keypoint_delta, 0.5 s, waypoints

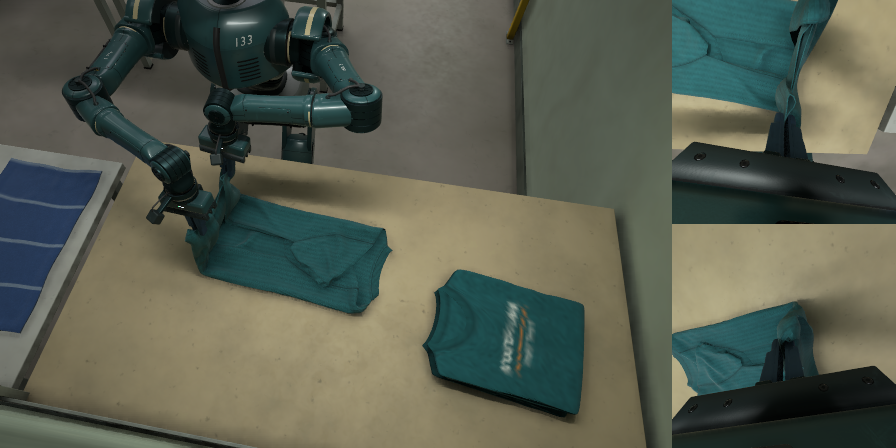R -319 949 498, 5 98 -19, -96 10 28, 5. L -267 935 657, -11 99 -10, -96 -8 28, 3. Base. Camera 1934, 0 88 48, 100 -1 0

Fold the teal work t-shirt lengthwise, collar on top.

R556453489496499492487499495 L564456487481495497472498499 B500500500
